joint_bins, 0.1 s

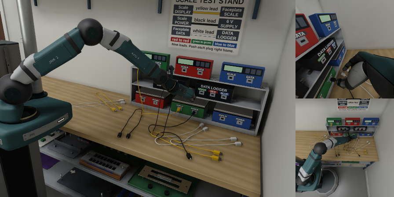R joints -48 47 81 -2 72, 546 594 178, -7 78 -63, 99 -4 -15, 17, tips 16 24 124, 15 69 125, 6 44 74. Torso joints 638. Base. Camera 798 -456 584, -39 84 -37, 90 44 5

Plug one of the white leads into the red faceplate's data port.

131 135 119 127 122 46 128 128 128 128 128 128 128 128 128 128 128 128 128
